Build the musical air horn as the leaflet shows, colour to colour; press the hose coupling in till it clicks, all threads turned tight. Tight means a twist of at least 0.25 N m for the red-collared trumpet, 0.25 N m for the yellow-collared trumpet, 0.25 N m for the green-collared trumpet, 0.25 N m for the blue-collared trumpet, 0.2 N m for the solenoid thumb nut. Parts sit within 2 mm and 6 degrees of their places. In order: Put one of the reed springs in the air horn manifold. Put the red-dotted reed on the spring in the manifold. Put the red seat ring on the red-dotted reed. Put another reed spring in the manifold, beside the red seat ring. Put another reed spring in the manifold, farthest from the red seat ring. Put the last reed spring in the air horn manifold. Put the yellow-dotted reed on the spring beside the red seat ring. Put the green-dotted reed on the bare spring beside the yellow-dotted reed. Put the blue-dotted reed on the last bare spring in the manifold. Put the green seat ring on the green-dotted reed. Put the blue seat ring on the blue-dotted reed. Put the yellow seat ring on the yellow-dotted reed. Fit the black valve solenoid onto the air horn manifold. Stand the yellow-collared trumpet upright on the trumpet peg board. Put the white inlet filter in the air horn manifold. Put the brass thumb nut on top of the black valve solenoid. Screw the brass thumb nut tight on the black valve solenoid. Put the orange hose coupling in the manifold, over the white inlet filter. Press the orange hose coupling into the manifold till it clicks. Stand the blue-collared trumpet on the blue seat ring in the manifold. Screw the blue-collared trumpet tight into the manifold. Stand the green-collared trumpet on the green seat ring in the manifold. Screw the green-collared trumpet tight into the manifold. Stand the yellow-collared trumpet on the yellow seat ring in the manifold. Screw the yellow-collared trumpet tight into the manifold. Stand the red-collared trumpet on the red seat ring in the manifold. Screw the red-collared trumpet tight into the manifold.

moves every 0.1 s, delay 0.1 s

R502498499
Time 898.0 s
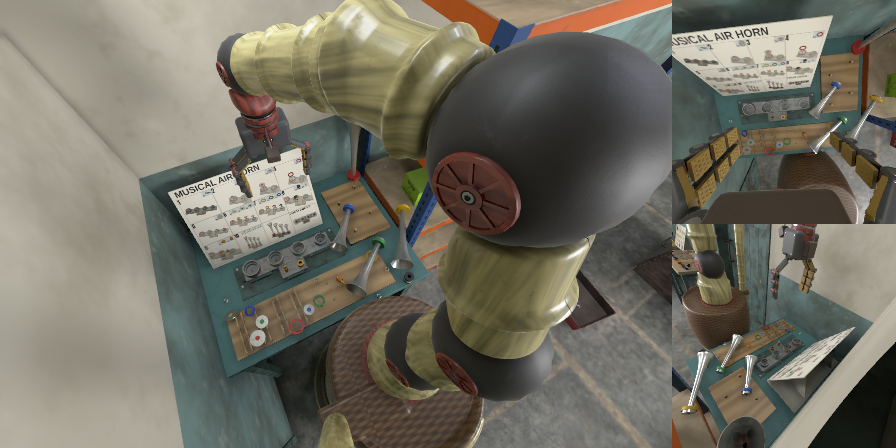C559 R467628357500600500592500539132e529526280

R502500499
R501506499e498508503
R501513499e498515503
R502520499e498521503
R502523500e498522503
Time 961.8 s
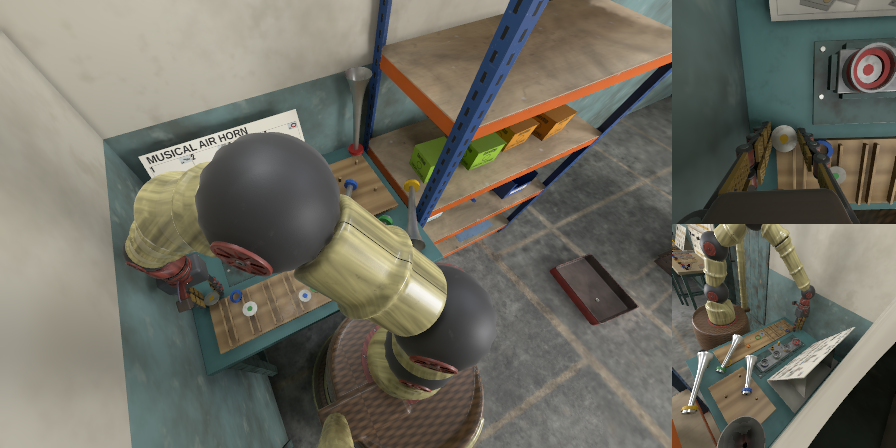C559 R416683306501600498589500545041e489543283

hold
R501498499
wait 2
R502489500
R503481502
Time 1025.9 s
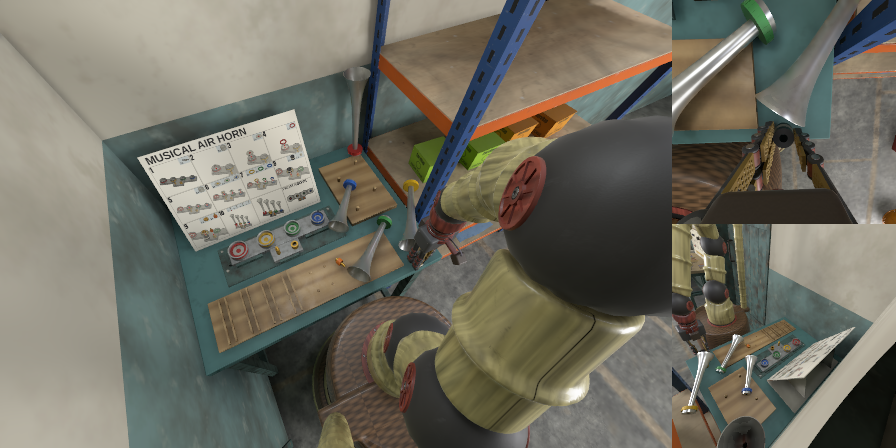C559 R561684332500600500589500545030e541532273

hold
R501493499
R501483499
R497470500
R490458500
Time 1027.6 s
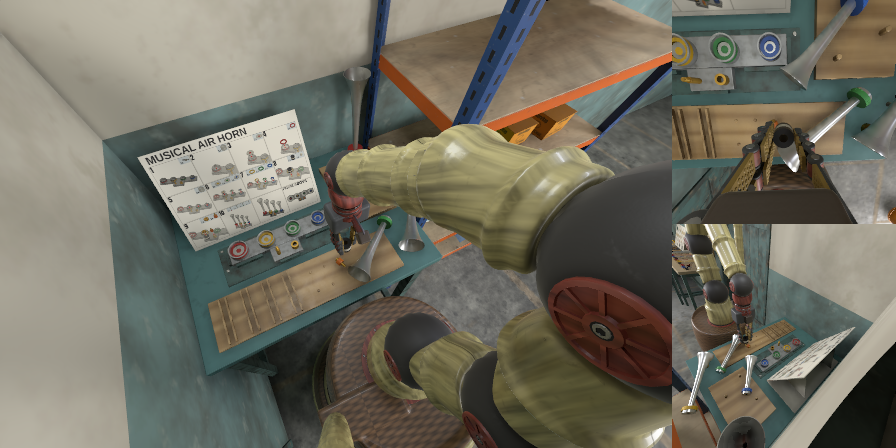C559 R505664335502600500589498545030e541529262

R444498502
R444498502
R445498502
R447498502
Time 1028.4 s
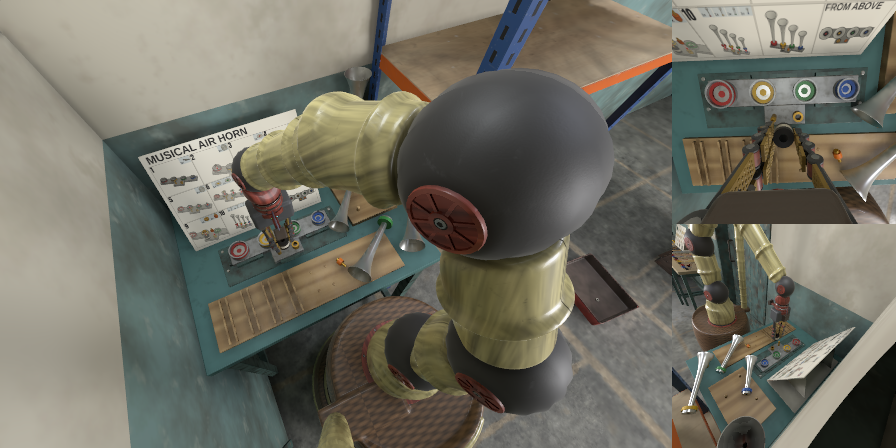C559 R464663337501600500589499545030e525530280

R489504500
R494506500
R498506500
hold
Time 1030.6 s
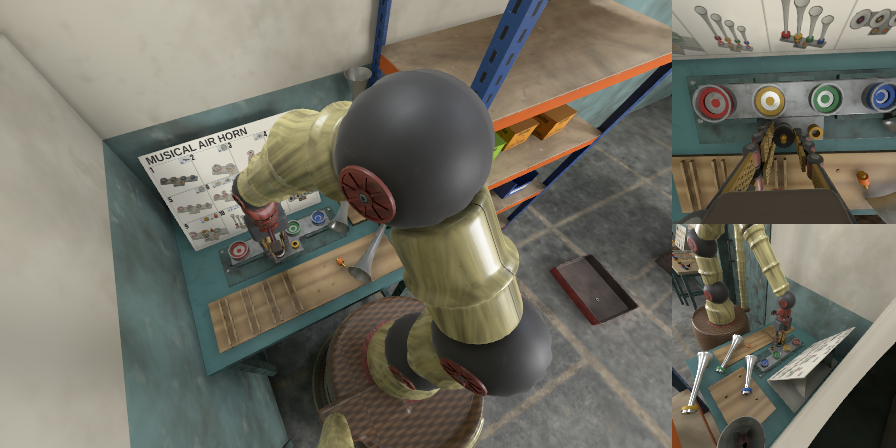C559 R460678337500600500589500545030e515535288

R501499499500500500513
hold
hold
hold
R501498500
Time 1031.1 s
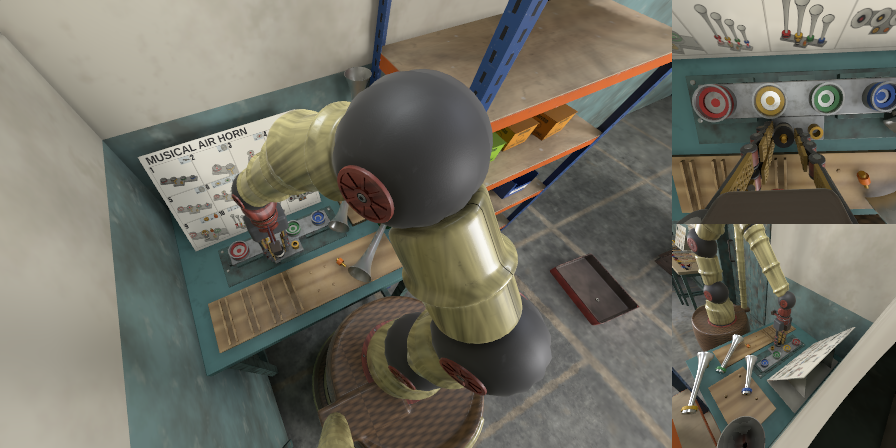C559 R460679337500600500589500545036e515535288

hold
hold
hold
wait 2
R501487500500500500503
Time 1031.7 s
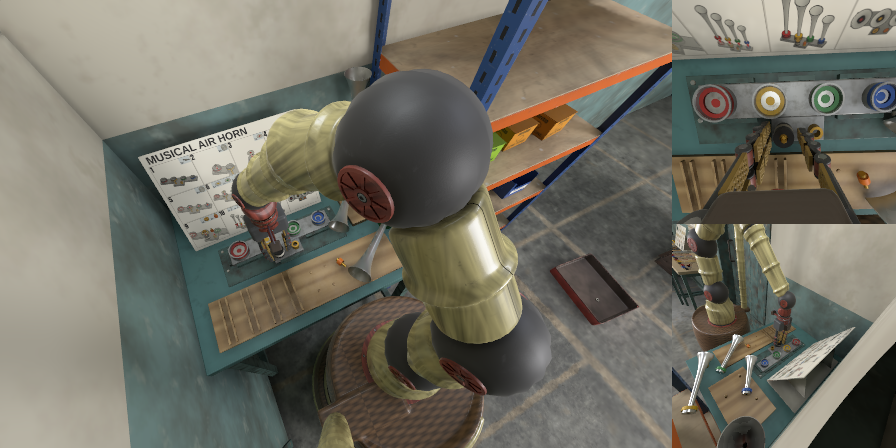C559 R460678337500600500589500545043e515535288

R503476499
R512464498501502501500
R525462496501504500500
R539472496503506500500
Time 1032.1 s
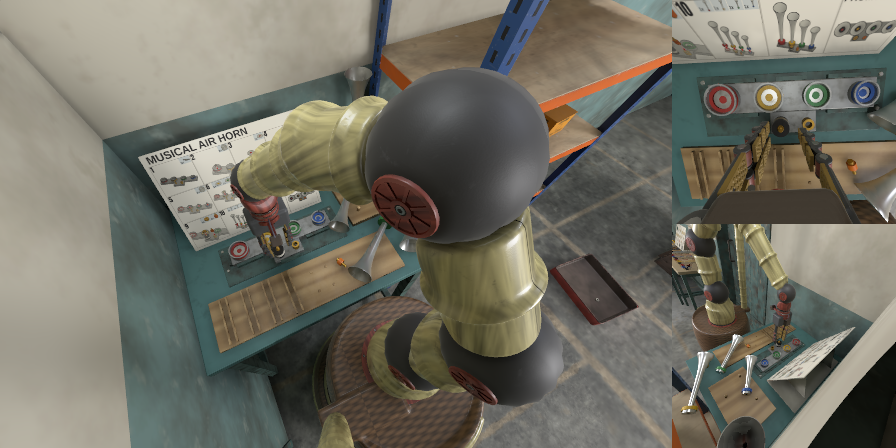C559 R463668337499600501590500543046e521532284

R551487498504508499500
R556497504504509499500
R556499512504509499500
R555500518504509499500
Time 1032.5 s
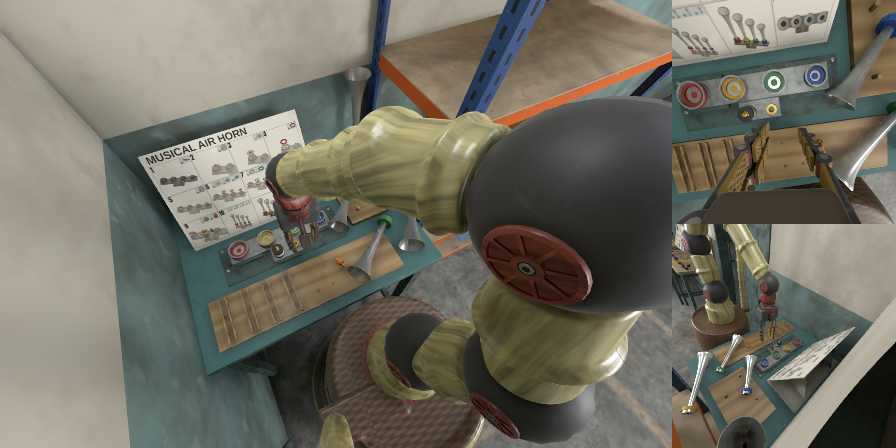C559 R479663337499600506594499534046e534529273

R554499521504509499500
R554499523505509499500
R554499524505509499500
R554500524505509499500
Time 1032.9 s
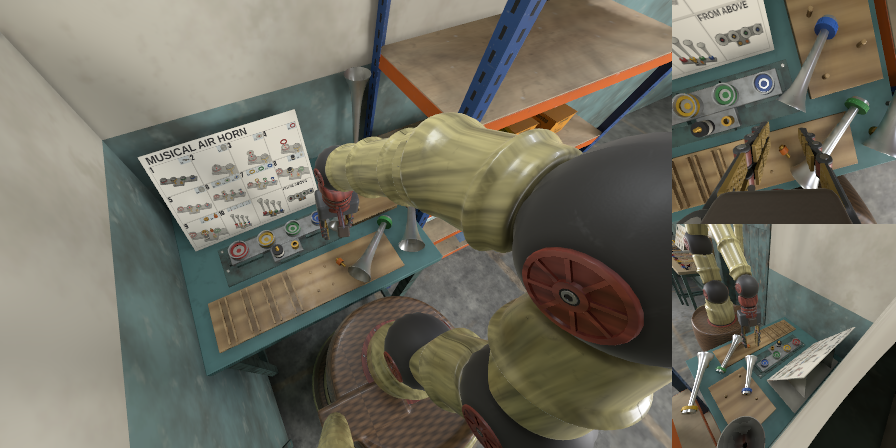C559 R504663347500599512598498521046e539529266

R553499524505509499500
R553499524505509499500
R553499525505509499500
R554499524505509499500
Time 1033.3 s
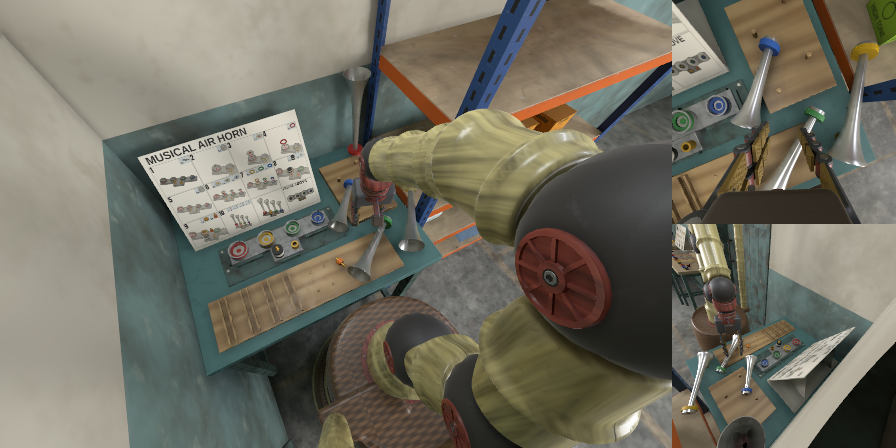C559 R525663357500598518600498508046e539529265

R554499524505509499500
R554499523505509499500
R553500521505509500500
R548502517505508500500
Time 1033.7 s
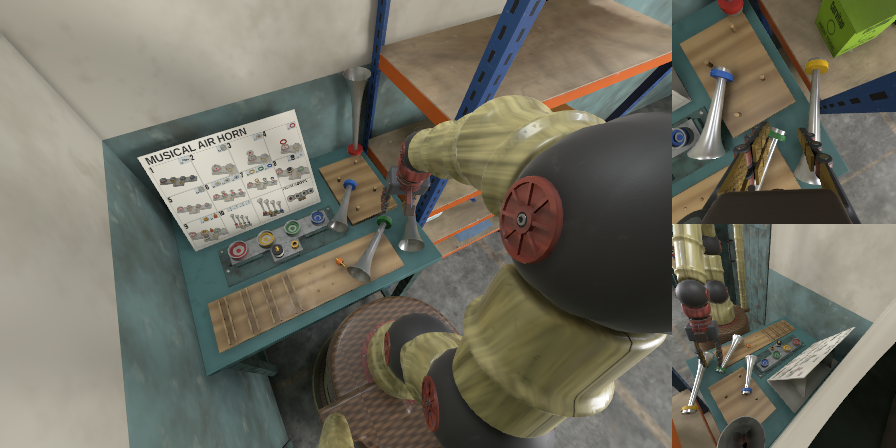C559 R546663367502597524600499495046e539529270

R540505513504507499500
R527510508503505499500
R515514504
R507516501
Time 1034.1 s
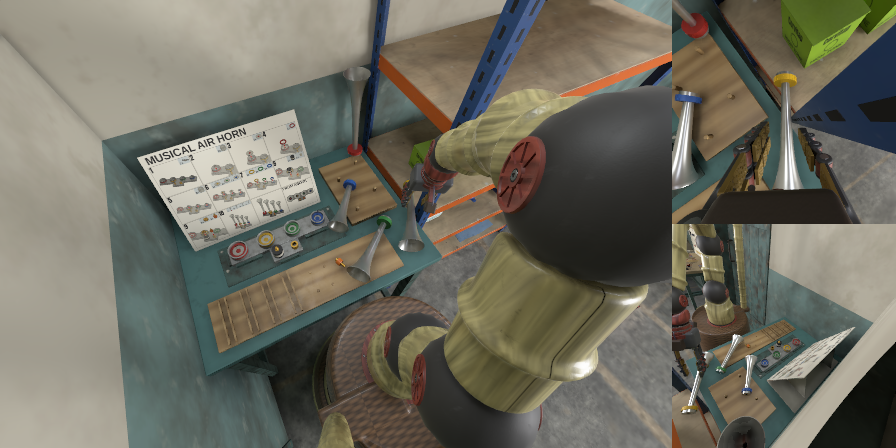C559 R560667372502596528599501487046e541530276

R503515500
R500509499
R500502499
hold
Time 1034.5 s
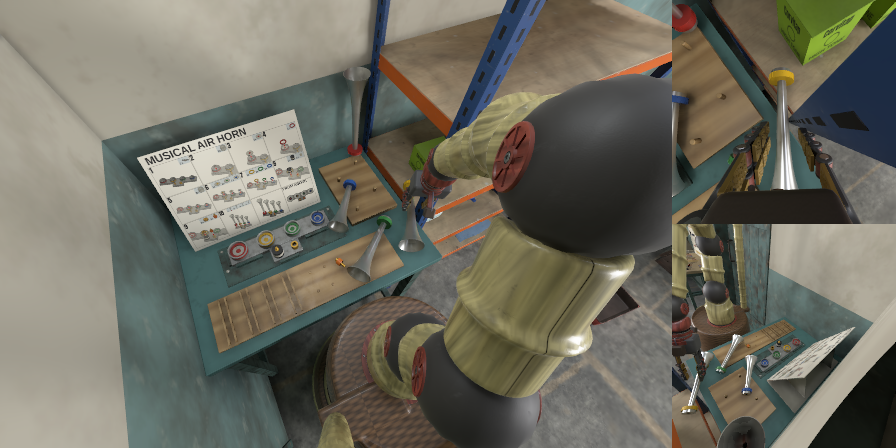C559 R561672372503596528599500487046e542532281

hold
R500499499
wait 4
R499498499
hold
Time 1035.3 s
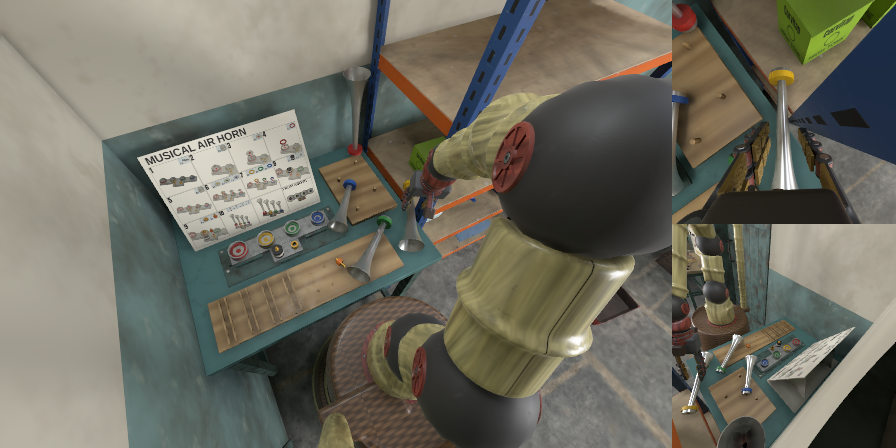C559 R561672372504596528599500487046e542532281

R500499499
hold
hold
R500498499
hold
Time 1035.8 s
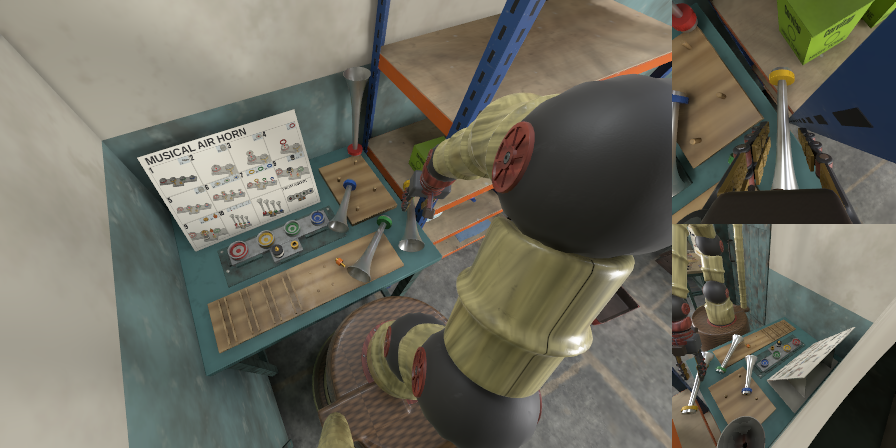C559 R561672372504596528599500487046e542532281

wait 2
R499506498
R498513498500501500500
R499518498
R500516499
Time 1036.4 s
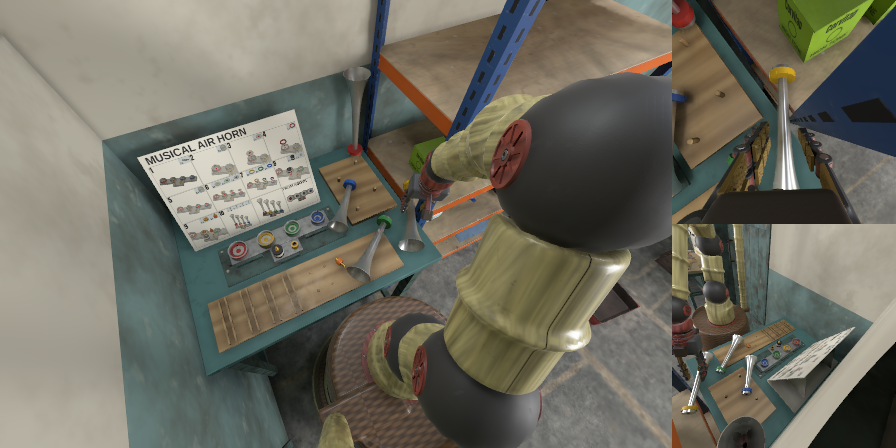C559 R560675372504596528599500486046e542532283

R500513499501500500500
R500510498
R500506498
hold
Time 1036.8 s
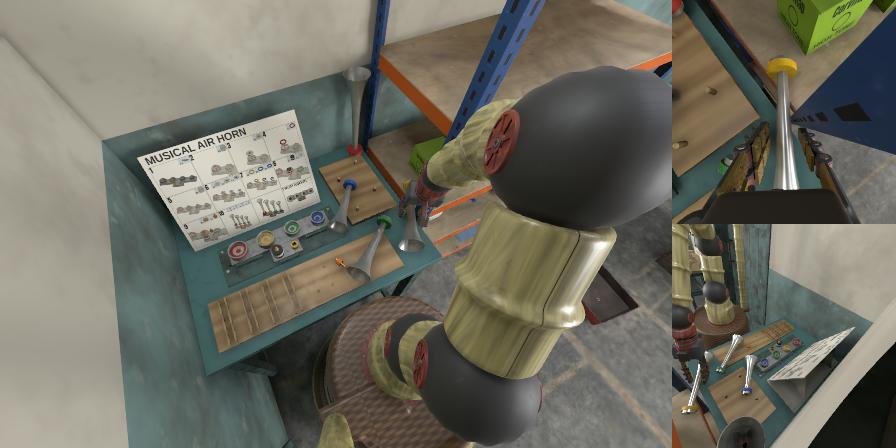C559 R560681371504596528599500486046e543534287

hold
hold
R500498499500500500468
hold
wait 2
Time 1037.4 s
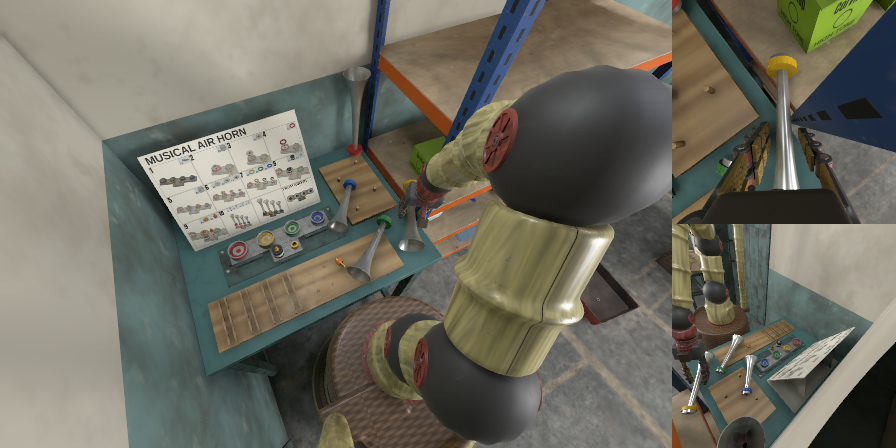C559 R560682371504596528599500486046e544534288

hold
hold
hold
hold
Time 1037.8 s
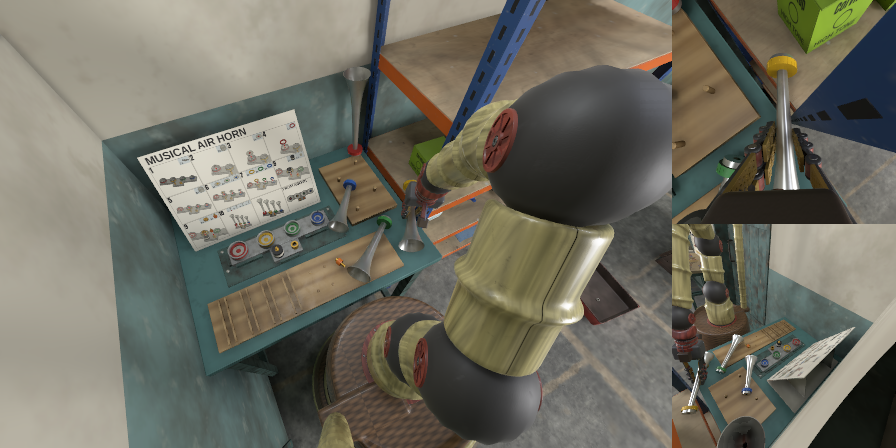C559 R560682371504596528599500486026e544534288

hold
hold
R499494499
R497485499
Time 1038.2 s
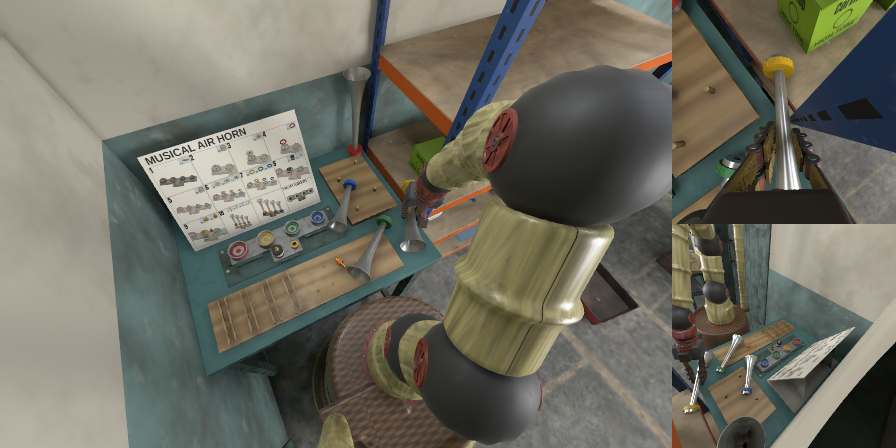C559 R560682371504596528599500486025e544535288

R494477500500499499500
R490472501501496497500
R483470502502490493500
R474466503503483487500
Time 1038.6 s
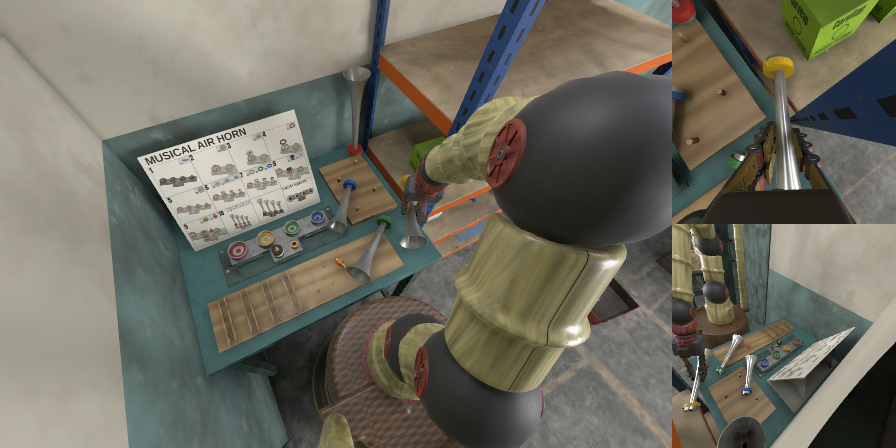C559 R557674372505596529599498488025e542532282

R471466503502478482500
R474470504502475480500
R480476504501474479500
R483480504500474478500
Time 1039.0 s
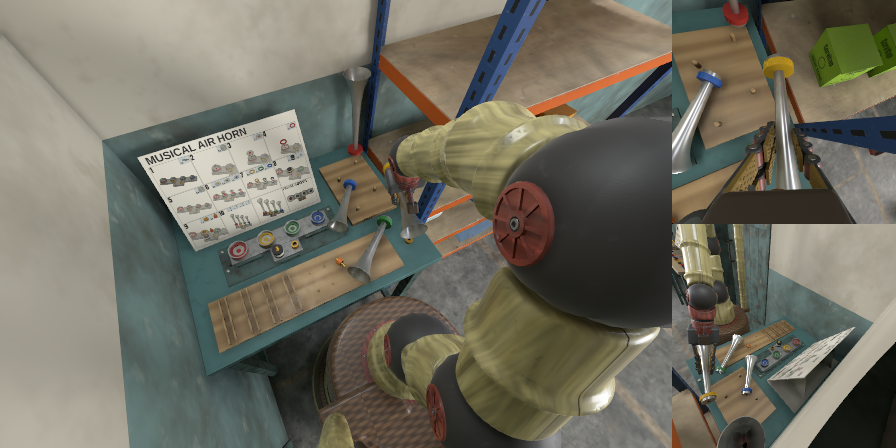C559 R548663373517593534597478512025e539531270

R485482503499475477500
R487483502498475477500
R488485502497476476500
R489486503496477476500
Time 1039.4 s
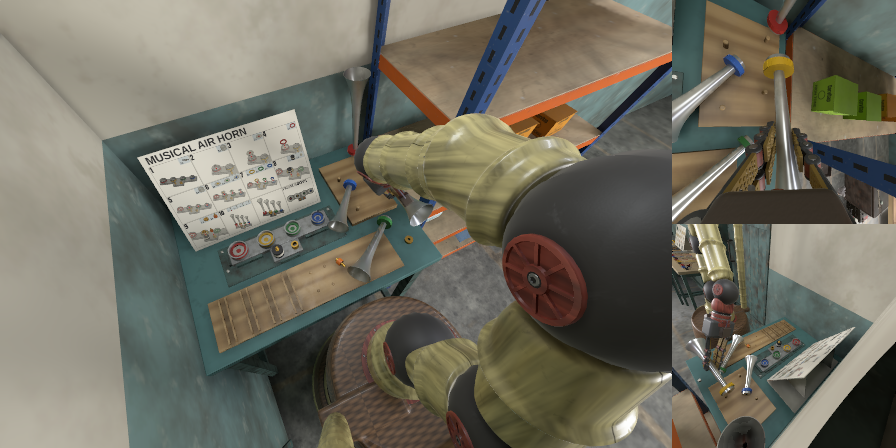C559 R541654375533584544569447549025e539532266

R489488504495478475500
R491488504494478474500
R492490503493479474500
R492491503492480474500
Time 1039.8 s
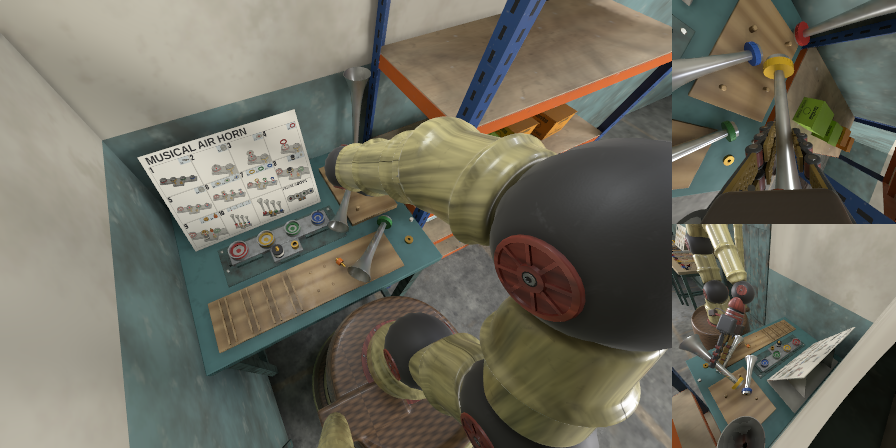C559 R536649377546572551527433570025e538532269

R493492504491482473500
R494493505489483473500
R495495506488484472500
R495496505488484472500
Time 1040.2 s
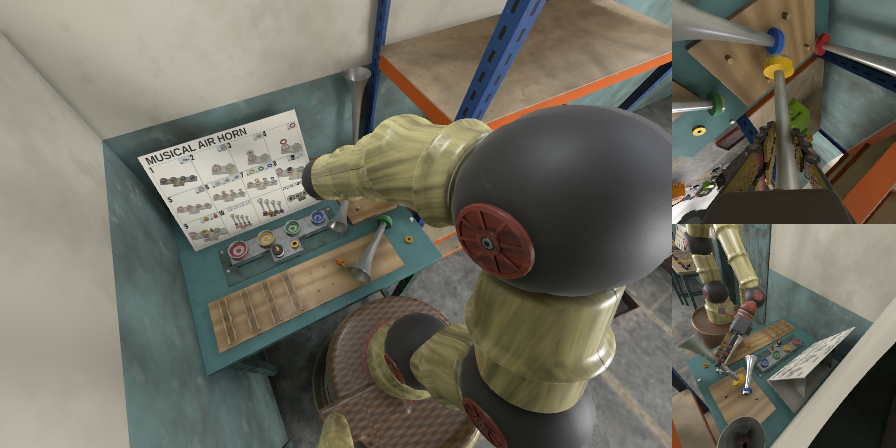C559 R533646379558559556481443580025e533532276

R496497505488485472500
R496497505487486472500
R496500505487488473500
R497503505488491475500
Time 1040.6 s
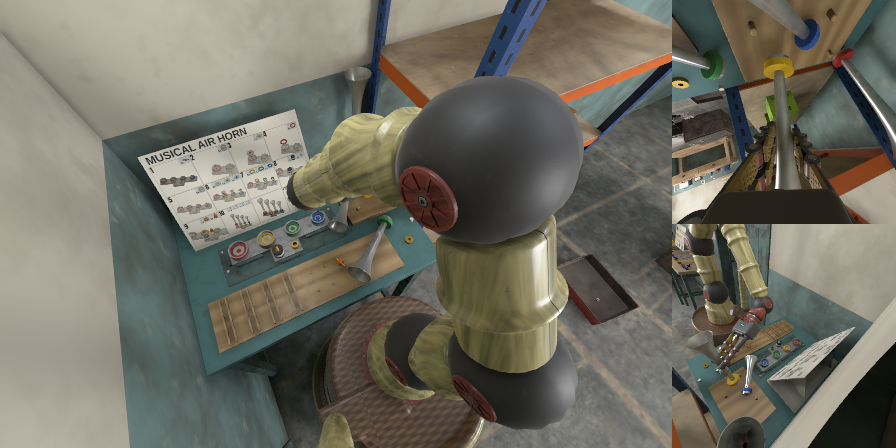C559 R531645381566544560446473580025e525534286

R498507504491494482500
R500509501495497491500
R501507499
hold
